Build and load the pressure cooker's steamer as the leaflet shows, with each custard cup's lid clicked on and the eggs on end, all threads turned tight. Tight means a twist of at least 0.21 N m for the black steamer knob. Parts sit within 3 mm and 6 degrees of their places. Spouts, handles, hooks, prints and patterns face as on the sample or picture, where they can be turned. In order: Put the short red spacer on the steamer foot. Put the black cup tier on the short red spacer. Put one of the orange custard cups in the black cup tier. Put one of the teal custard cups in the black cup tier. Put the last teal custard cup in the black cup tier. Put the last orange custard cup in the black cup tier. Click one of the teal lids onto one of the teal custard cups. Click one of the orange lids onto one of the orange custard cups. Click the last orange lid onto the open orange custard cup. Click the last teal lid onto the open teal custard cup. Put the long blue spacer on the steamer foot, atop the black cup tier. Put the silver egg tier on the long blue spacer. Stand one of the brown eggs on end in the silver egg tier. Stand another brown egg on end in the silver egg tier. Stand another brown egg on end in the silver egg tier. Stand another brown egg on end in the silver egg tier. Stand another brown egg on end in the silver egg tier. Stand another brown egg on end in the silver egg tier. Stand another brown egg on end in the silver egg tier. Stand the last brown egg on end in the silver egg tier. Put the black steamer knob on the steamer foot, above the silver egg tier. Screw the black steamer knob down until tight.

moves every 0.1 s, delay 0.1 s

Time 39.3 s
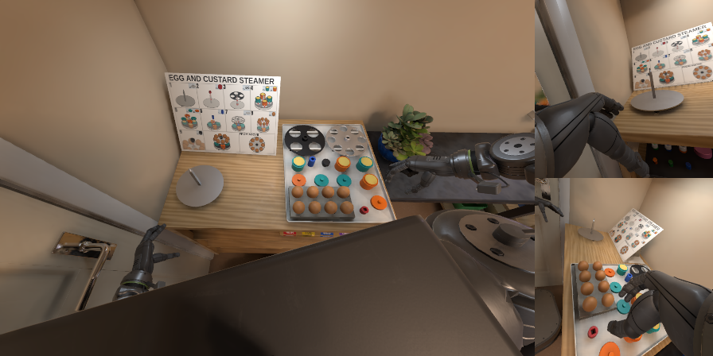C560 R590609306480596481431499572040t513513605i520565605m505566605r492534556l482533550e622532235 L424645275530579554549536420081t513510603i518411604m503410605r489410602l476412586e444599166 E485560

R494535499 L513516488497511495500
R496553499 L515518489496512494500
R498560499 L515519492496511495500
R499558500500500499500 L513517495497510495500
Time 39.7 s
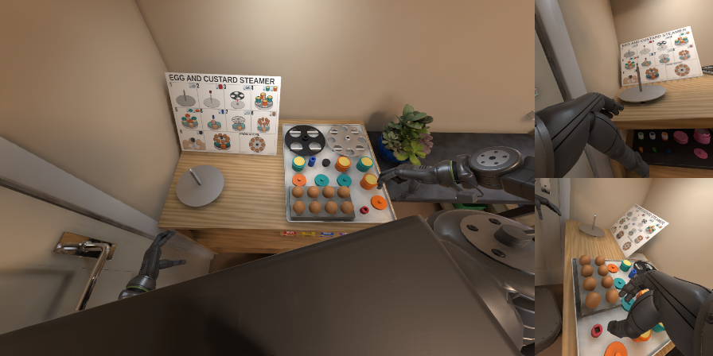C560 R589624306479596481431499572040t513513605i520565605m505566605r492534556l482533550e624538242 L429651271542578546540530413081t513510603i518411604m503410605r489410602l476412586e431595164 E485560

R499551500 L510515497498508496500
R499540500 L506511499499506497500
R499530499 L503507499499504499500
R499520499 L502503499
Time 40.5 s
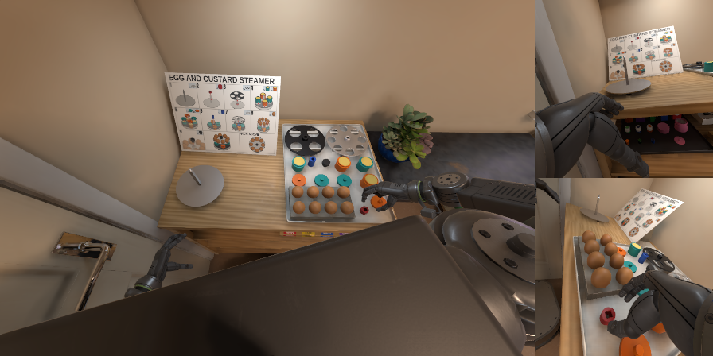C560 R589643306480596481431500572040t513513605i520565605m505566605r492534556l482533550e625547251 L433655270548578540533527409081t513510603i518411604m503410605r489410602l476412586e428596166 E485560

hold
R497507497
R495514494
R495520494
R496520496t500504500i500497500m500497500
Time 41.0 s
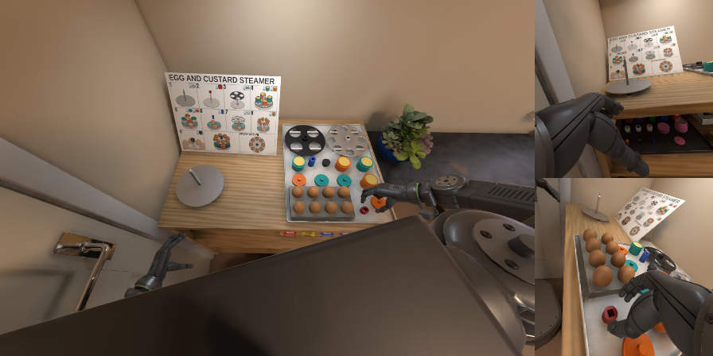C560 R588647304480596481431500572040t513513605i520565605m505566605r492534556l482533550e625549253 L433655270548578541533527409081t513510603i518411604m503410605r489410602l476412586e428596166 E485560

R498516498t500506500i500495500m500495500
R499511499t500506500i500495500m500495500
R499506500t500505500i500495500m500495500
Rt500504500i500495500m500495500
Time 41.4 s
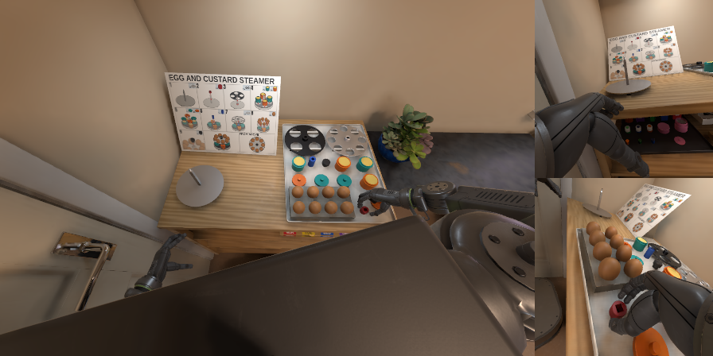C560 R587652304480596481431500572028t513519605i520560605m505560605r492534556l482533550e625551255 L433655270548578540533527409081t513510603i518411604m503410605r489410602l476412586e427596166 E485560

Rt500504500i500495500m500495500
Rt500504500i500495500m500495500
Rt500501500i500499500m500499500
Rt500506498i500498499m500498498r500500499
Rt501511497i499496499m500496498r500500497l501500498
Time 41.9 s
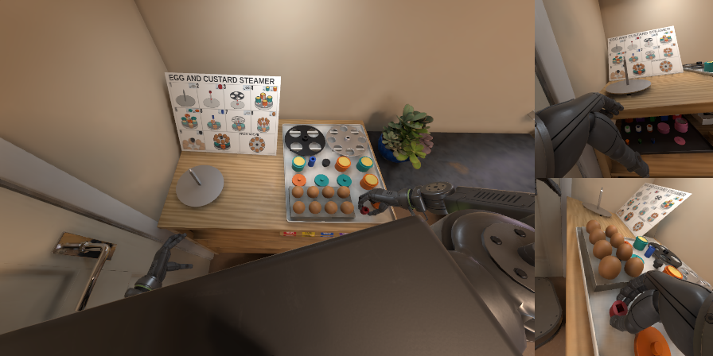C560 R587652304480596481431500572023t513521605i520556606m505556606r492534556l482533550e625551256 L433655270548578541533527409081t513510603i518411604m503410605r489410602l476412586e428596166 E485560

R500498500t501513497i499495499m500495498
R499490500i499494498m500494498l501500498
R497479501m500493498r500500498l501500498
R489466505t500507498i500495499m500495499r500500498
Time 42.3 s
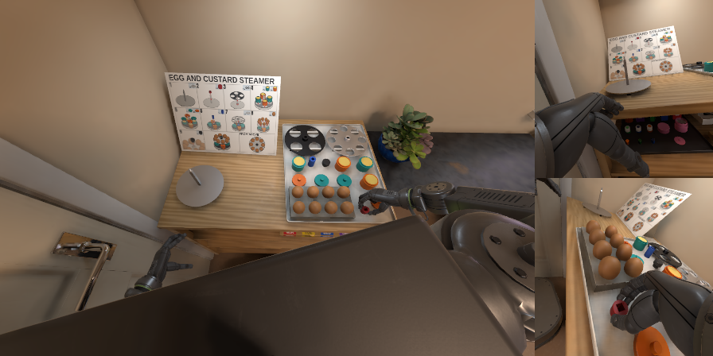C560 R587650304480596481431500572021t513523604i520556605m505556605r492534553l483533548e625550254 L433655270548578541533527409081t513510603i518411604m503410605r489410602l476412586e427596166 E485560

R479458510t500508498i500496499r500500498l500500498
R465457517t501510497r500500498l500500498
R454463522500499500500t501511497i499495499m500495498r500500498l500500498
R447471525t501512497m500494498r500500498
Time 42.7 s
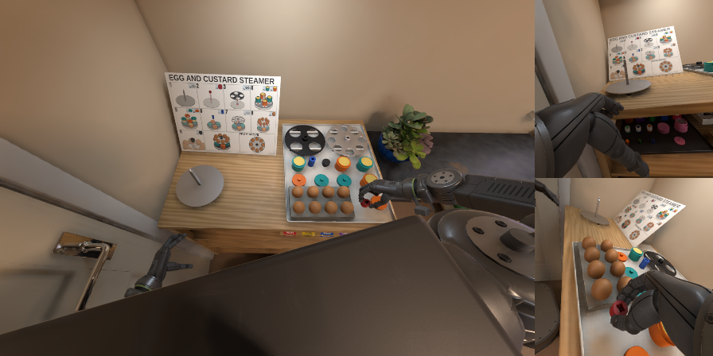C560 R577635309481596481430500572021t513523604i520556605m506556605r492534550l483533545e625543254 L433655270548578541533527410081t513510603i518411604m503410605r489410602l476412586e428596166 E485560

R443478526i499494499r500501498l500501499
R440483524l500501499
R437485522t501510498i499495499
R435487518t501508498i499496498m499495498r499501499l500501499 L499500500
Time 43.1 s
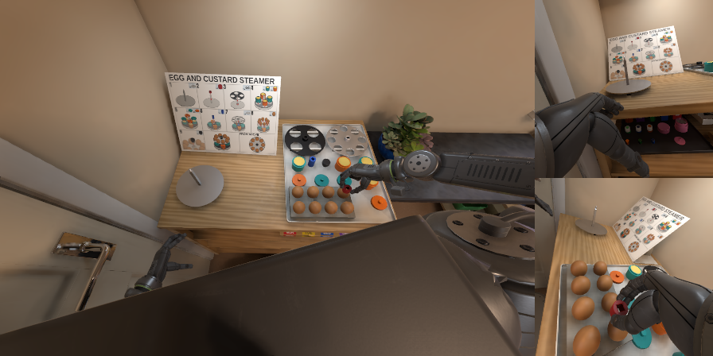C560 R560629317481596480430501571021t513523604i520556606m506556605r492535548l482534544e624545266 L433655270548578541533527409081t513510603i518411604m503410605r489410602l476412586e428596166 E485560

R435488516
R435490514t501510498
R435490512t501511497i500495499r500501499
R435491509501500500500t501513497m500494498
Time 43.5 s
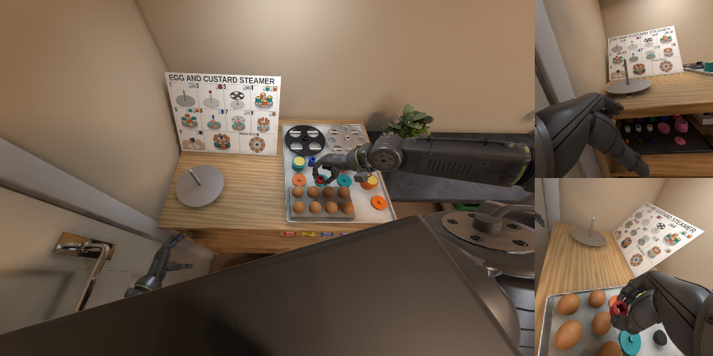C560 R534625323481596480430501571021t513522604i520556605m505556605r491536547l482535543e619556280 L433655270548578540533527409081t513510603i518411604m503410605r489410602l476412586e428596166 E485560

R434492508t501512497
R434493507e463535546
R434493506t501510497i499495499m500495498e457531546
R434493505t501511497m500494498
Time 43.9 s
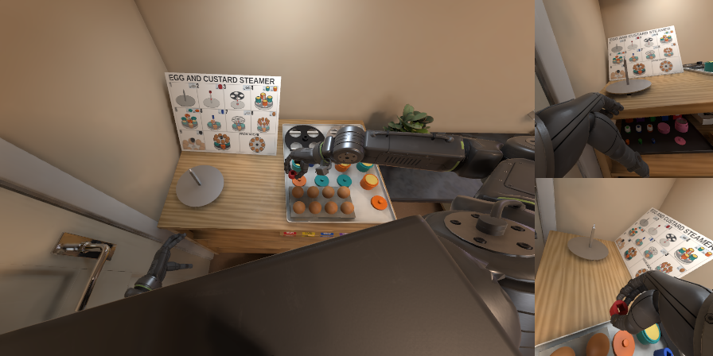C560 R514623325481596480429501571020t513523604i520556605m505556605r492536547l482535543e607568296 L433655270548578540533527409081t513510603i518411604m503410605r489410602l476412586e428596166 E485560

R434493505t501512497i499494499
R434494505
R434493505
R434493504500499501500
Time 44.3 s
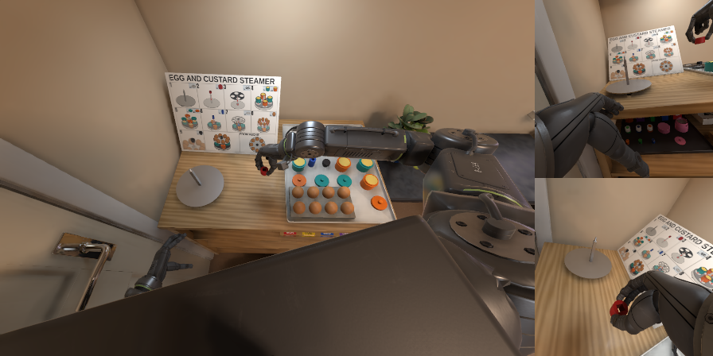C560 R491621327481596480429501571020t513523604i520555605m505556605r492536547l482535543e588578310 L433656270548578540533527409081t513510603i518411604m503410605r489410602l476412586e428596166 E485560

R434493504e438511526
R435494504
R435494505
R435494505
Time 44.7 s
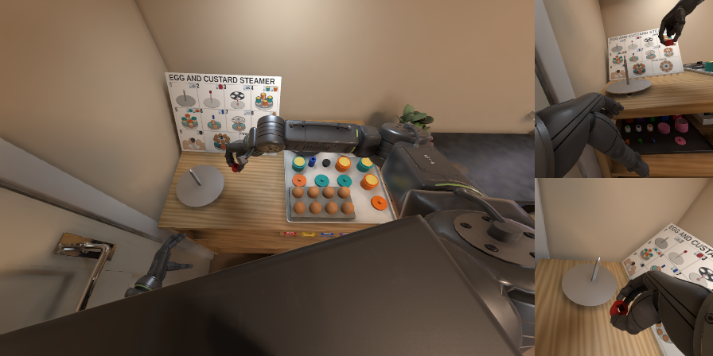C560 R465619329481596480429501570020t513523604i520555605m505556605r492536547l482535543e566581318 L433656270548578540533527409081t513510603i518411604m503410605r489410602l476412586e428596166 E485560

R436493505
R440495504
R446496504e446495501
R457499503
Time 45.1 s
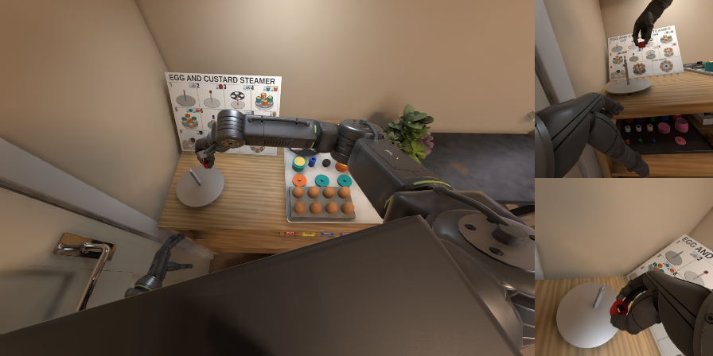C560 R446617331481596480429501570020t513523604i520555605m505556605r492536547l482535543e544581320 L433656270548578540533527409081t513510603i518411604m503410605r489410602l476412586e428596166 E485560

R469502502501499500500
R482505502
R491506501
Rt501510498i499495499m500495499
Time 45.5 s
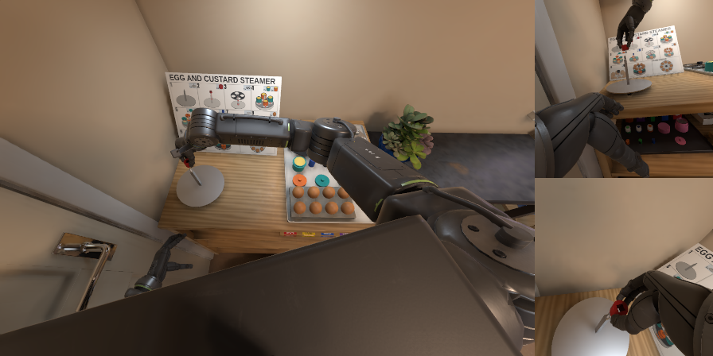C560 R435618332482596480428501569020t513523604i520555605m505556605r492536547l482535543e535580319 L433656270548578540533527409081t513510603i518411604m503410605r489410602l476412586e428596166 E485560

R500502500t501508499i499496499m500496499
Rt501508498
hold
hold
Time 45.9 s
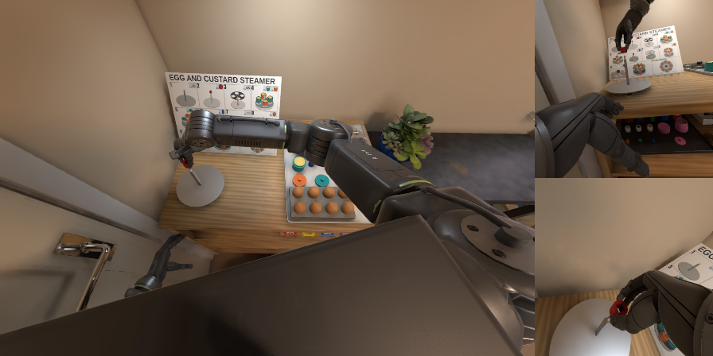C560 R434619332482596480428501569021t513522605i520556606m505556605r492536547l482535543e535580319 L433656270548578540533527409081t513510603i518411604m503410605r489410602l476412586e428596166 E485560

hold
hold
R503499499
R504499498
hold
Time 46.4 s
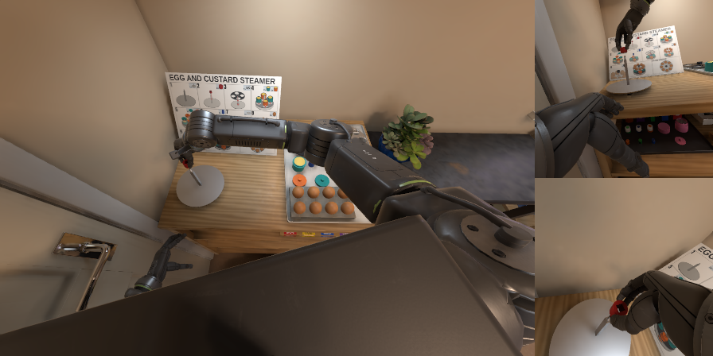C560 R434619332482596480428501569021t513522604i520556606m505556605r492536547l482535543e535580319 L433656270548578540533527409081t513510603i518411604m503410605r489410602l476412586e428596166 E485560

R502499499
hold
hold
R500504496500502500500
R499510493500503500500t500507499r500500501
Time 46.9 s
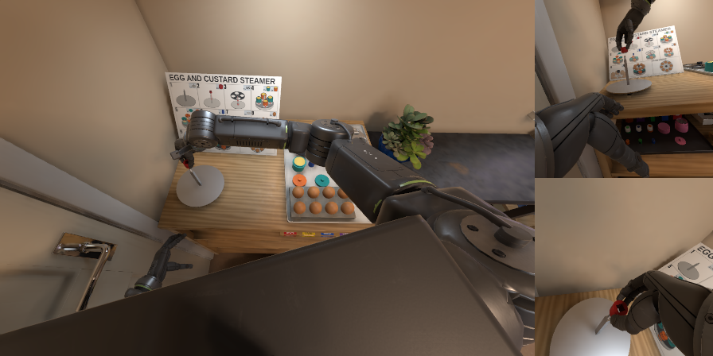C560 R434619332481596480428501570021t513522604i520556606m505556605r492536547l482535543e535581319 L433656270548578540533527409081t513510603i518411604m503410605r489410602l476412586e428596166 E485560

R499515493500503500500t500505499i500497499m500497499l500500501
R500517496r500499502
R501518498t500505499i500498499m500498499r500499502l500499502
R501519499500500501500
